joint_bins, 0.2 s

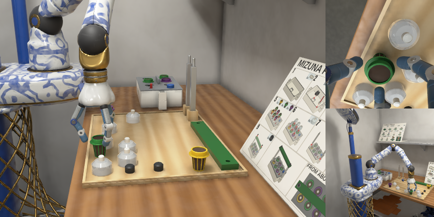R joints 36 52 -43 104 51 44 -103, 240 -431 64, 1 -1 -100, 100 -5 1, 58, tips 0 -37 146, 32 19 147, -33 18 147. Torso joints 585. Base. Camera 278 -1319 394, 14 95 -28, 99 -15 0

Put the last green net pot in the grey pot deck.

128 128 128 128 128 128 128 89 128 131 128 125 126 128 132 126 128 128 128 128 128
